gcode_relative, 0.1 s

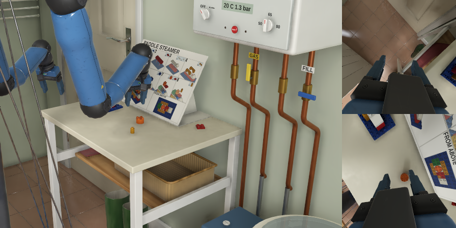R 530 -89 88, 17 29 -94, 87 -49 0, 54. L 526 383 42, 32 12 -94, 33 -94 -1, 72. Base. Camera -801 -1161 677, 78 52 -35, 56 -82 2

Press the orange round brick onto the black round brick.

T1 G91 G1 X-2.2 Y-10.1 Z-6.3 A0.4 B-0.1 C-1.2 S53.7
